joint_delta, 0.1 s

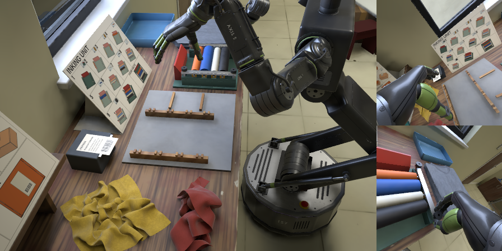R joints 118 25 -107 132 81 -97 139, 368 -102 90, 1 2 -100, 82 -57 0, 17, tips 14 30 124, 24 61 125, 6 62 125, -10 42 56, -22 42 51. L joints 126 75 -76 97 83 -107 31, 401 447 329, 1 0 -100, -97 -25 -1, 96, tips 15 12 123, 21 -106 124, 4 -106 125, -13 -107 122, -28 -104 102. Torso joints 284. Base. Camera 53 1219 829, 29 -68 -67, -93 -36 -5

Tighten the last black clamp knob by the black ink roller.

R544417447409644492670485t503515495i499494498m500491496r500501500l500500500 L499501500502501501501500 T501 B500500500
